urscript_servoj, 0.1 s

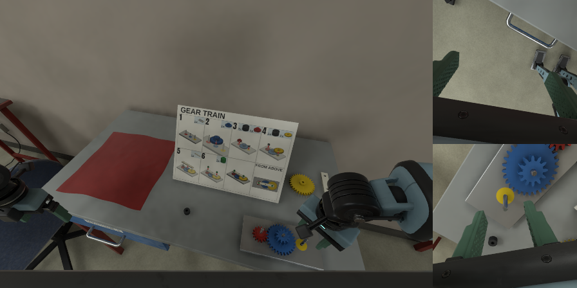R joints 96 62 -111 136 -112 74 -51, 285 -253 910, 0 0 -100, 78 62 0, 48. L joints 48 87 -57 110 80 -72 24, 334 494 909, -1 0 -100, 0 -100 0, 110. Torso joints 501. Base. Head 0 45. Camera 117 0 1428, 71 0 -71, 0 -100 0
servoj([1.6671, 1.0849, -1.9441, 2.3795, -1.9498, 1.2903, -0.8878]) # right
rq_move(144) # right
servoj([0.8380, 1.5170, -0.9941, 1.9190, 1.4010, -1.2575, 0.4151]) # left
rq_move(0) # left
set_torso([0.501])
set_base([0.000, 0.000, 0.0000])
set_head([0.0012, 0.7865])

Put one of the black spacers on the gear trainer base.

servoj([1.6784, 1.1919, -1.9686, 2.3283, -1.9407, 1.2520, -0.8309]) # right
rq_move(141) # right
servoj([0.8379, 1.5156, -0.9943, 1.9183, 1.3997, -1.2591, 0.4157]) # left
set_base([0.000, 0.000, 0.0002])
